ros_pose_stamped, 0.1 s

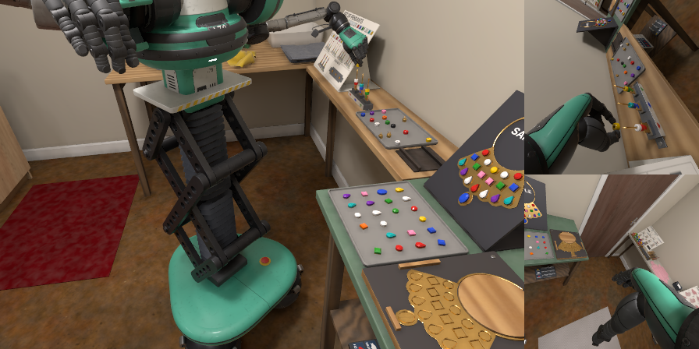R 342 -377 1241, 0 0 -100, 100 0 0, 96, tips 15 -12 123, 21 106 124, 4 106 125, -13 107 122, -28 104 102. L 95 705 941, 21 37 -90, -90 43 -3, 4, tips 15 -34 124, 16 -61 125, 7 -44 70, -10 -41 61, -21 -40 56. Base. Camera 780 -553 1334, -59 59 -55, 73 69 -4
right_pose: {position: {x: 0.3421, y: -0.3771, z: 1.2407}, orientation: {x: -0.707, y: -0.707, z: 0.001, w: 0.002}}
right_gripper: {position: 0.0960}
right_thumb: {thumb_x: 0.0149, thumb_y: -0.0120, thumb_z: 0.1231}
right_index: {index_x: 0.0211, index_y: 0.1056, index_z: 0.1242}
right_middle: {middle_x: 0.0039, middle_y: 0.1063, middle_z: 0.1253}
right_ring: {ring_x: -0.0125, ring_y: 0.1067, ring_z: 0.1216}
right_little: {little_x: -0.0282, little_y: 0.1044, little_z: 0.1022}
left_pose: {position: {x: 0.0945, y: 0.7052, z: 0.9406}, orientation: {x: -0.523, y: 0.824, z: 0.102, w: 0.194}}
left_gripper: {position: 0.0037}
left_thumb: {thumb_x: 0.0148, thumb_y: -0.0337, thumb_z: 0.1243}
left_index: {index_x: 0.0159, index_y: -0.0611, index_z: 0.1251}
left_middle: {middle_x: 0.0065, middle_y: -0.0437, middle_z: 0.0696}
left_ring: {ring_x: -0.0100, ring_y: -0.0408, ring_z: 0.0614}
left_little: {little_x: -0.0215, little_y: -0.0397, little_z: 0.0555}
base: {forward: 0.0000, left: 0.0000, turn_left: 0.000}

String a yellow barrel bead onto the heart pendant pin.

right_pose: {position: {x: 0.3420, y: -0.3771, z: 1.2408}, orientation: {x: -0.707, y: -0.707, z: 0.000, w: 0.002}}
left_pose: {position: {x: 0.0925, y: 0.7051, z: 0.9304}, orientation: {x: -0.523, y: 0.824, z: 0.102, w: 0.194}}
left_gripper: {position: 0.0000}
left_thumb: {thumb_x: 0.0159, thumb_y: -0.0385, thumb_z: 0.1230}
left_index: {index_x: 0.0163, index_y: -0.0574, index_z: 0.1241}
left_middle: {middle_x: 0.0064, middle_y: -0.0437, middle_z: 0.0694}
left_ring: {ring_x: -0.0102, ring_y: -0.0412, ring_z: 0.0621}
left_little: {little_x: -0.0207, little_y: -0.0396, little_z: 0.0562}
base: {forward: 0.0002, left: 0.0000, turn_left: 0.000}
